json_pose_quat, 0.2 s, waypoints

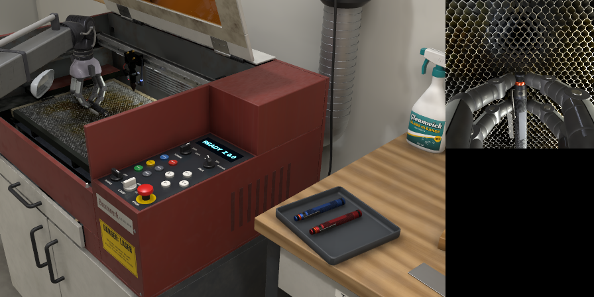R 939 -210 -4, 1 0 -100, 67 -74 1, 9, tips 18 -12 146, 18 13 147, -18 15 147, -18 -16 147. Camera -714 -724 746, 87 4 -48, 5 -100 0
{"arm": {"position": [0.939, -0.210, -0.004], "rotation": [0.001, 0.933, 0.359, 0.003], "gripper": 0.009, "thumb": [0.018, -0.012, 0.146], "index": [0.018, 0.013, 0.147], "middle": [-0.018, 0.015, 0.147], "ring": [-0.018, -0.016, 0.147]}}

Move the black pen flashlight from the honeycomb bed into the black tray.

{"arm": {"rotation": [0.029, 0.933, 0.359, 0.017], "gripper": 0.000, "thumb": [0.018, -0.007, 0.144], "index": [0.018, 0.004, 0.143], "middle": [-0.018, 0.005, 0.144], "ring": [-0.018, -0.005, 0.143]}}
